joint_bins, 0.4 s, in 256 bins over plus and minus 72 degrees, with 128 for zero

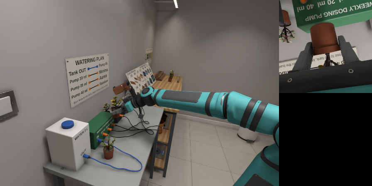R joints 49 -15 118 54 37 -67, 534 -376 1022, 82 -21 -53, 25 97 1, 51. Camera 435 368 1420, -4 -93 -35, -100 2 6

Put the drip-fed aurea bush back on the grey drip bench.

117 121 133 71 109 200 90
